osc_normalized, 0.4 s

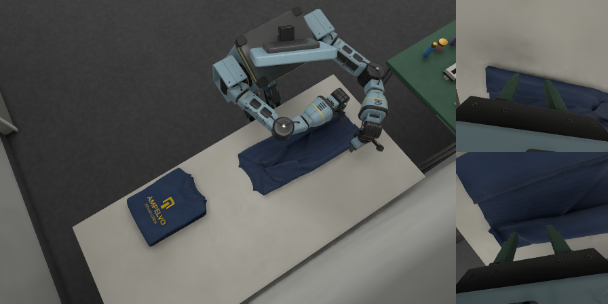R 400 141 107, -1 2 -100, -3 -100 -2, 59. L 606 153 105, 0 0 -100, -1 -100 0, 50. Base. Camera 818 -643 1623, -33 14 -93, 52 85 -5

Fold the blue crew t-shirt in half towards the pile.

[0.000, 0.000, 0.000, 0.000, 0.000, 0.000, -0.08, 0.000, 0.000, 0.000, 0.000, 0.000, 0.000, 0.09, -0.164, 0.384, 0.000]
